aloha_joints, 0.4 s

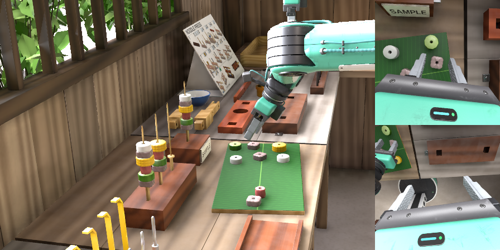R joints 104 73 -87 117 -78 103 -134, 472 -381 310, 0 0 -100, 0 -100 0, 110. L joints 88 -5 -111 85 58 -64 -93, 582 -183 62, 47 -14 -87, -29 -96 0, 50. Torso joints 599. Camera 476 1330 608, 18 -93 -32, -98 -17 -6
[1.536, -0.092, -1.938, 1.490, 1.004, -1.118, -1.620, 0.45, 1.816, 1.265, -1.512, 2.050, -1.370, 1.796, -2.332, 1.00, 0.599]

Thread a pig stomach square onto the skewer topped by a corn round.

[1.505, -0.102, -1.960, 1.475, 0.964, -1.105, -1.599, 0.42, 1.815, 1.266, -1.512, 2.049, -1.370, 1.796, -2.333, 1.00, 0.599]
